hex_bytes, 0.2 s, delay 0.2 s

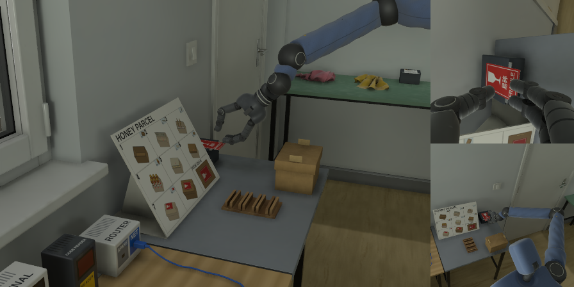R 40 533 1619, -65 72 23, 68 70 -23, 24, tips 0 -24 176, 15 22 178, -15 23 178. Base. Camera 661, 1 33 94, 100 -2 0

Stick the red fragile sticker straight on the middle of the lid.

8057FD80B800800800D75800800800800800800800800800800800800
